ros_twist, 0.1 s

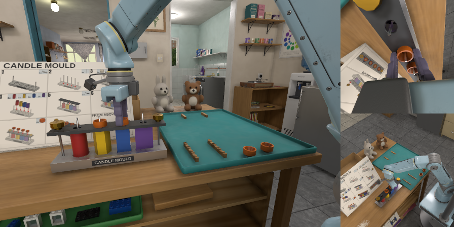R 420 342 112, 0 0 -100, -97 26 0, 31. Base. Camera -26 321 232, 94 -23 -25, -24 -97 -1

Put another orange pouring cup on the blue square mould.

twist: {linear: {x: 0.000, y: 0.000, z: 0.000}, angular: {x: 0.00, y: 0.00, z: 0.00}}
gripper: {position: 0.046}
cmd_vel: {linear: {x: 0.000, y: 0.000}, angular: {z: 0.00}}
